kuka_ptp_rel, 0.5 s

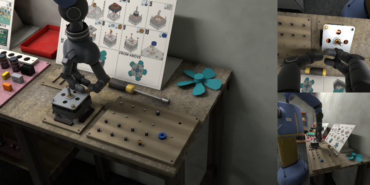R joints 118 15 -119 112 -62 17 36, 666 24 64, -1 -1 -100, -85 53 0, 3, tips 0 -13 159, 15 13 161, -15 12 160. Torso joints 574. Camera 787 -917 766, 2 79 -62, 99 -9 -7

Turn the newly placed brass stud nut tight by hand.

PTP_REL {A1 -1.73, A2 1.16, A3 1.97, A4 -0.30, A5 -2.17, A6 -0.70, A7 20.41}
GRIP(0.0)
SET_thumb({thumb_x 0.0, thumb_y 4.2, thumb_z -4.2})
SET_index({index_x 0.0, index_y -4.7, index_z -3.3})
SET_middle({middle_x 0.0, middle_y -4.7, middle_z -3.3})
SET_torso({t1 1.3})
